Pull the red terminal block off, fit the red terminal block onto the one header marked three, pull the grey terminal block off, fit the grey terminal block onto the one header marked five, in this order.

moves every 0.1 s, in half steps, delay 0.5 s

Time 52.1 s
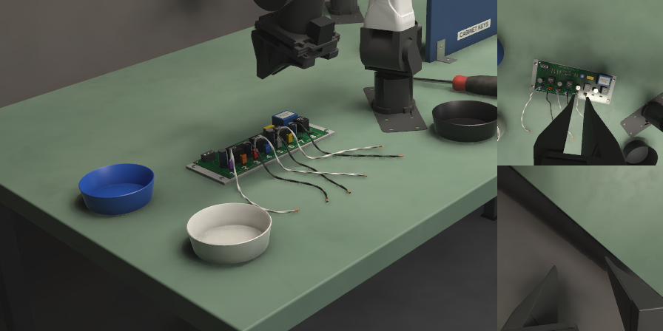C525 R491598696500600499503499400075 L506599532489598518583499556018

hold
hold
hold
hold
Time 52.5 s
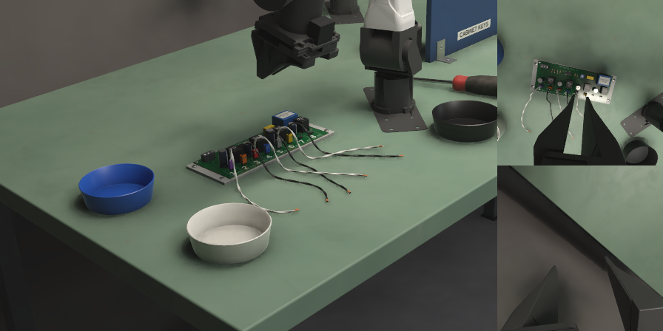C525 R491598696500600499503499400075 L506599532489598518583499556018

done
